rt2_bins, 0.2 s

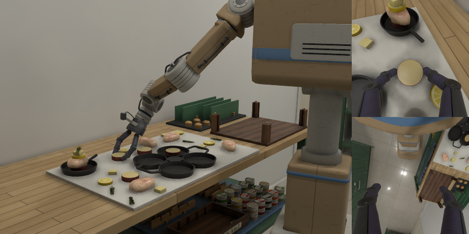R 282 29 536, 0 0 -100, 0 100 0, 126, tips 0 -74 146, 0 74 147. L -93 707 30, -55 32 -78, 50 87 0, 55, tips 0 35 146, 0 -36 147. Base. Camera -1359 -126 544, 88 42 -24, 43 -90 0

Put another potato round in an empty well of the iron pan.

0 128 128 128 128 128 128 0 128 128 128 128 128 128 128 127 132 128 128 128 176 128 128 128 128 129 128 128 128 128
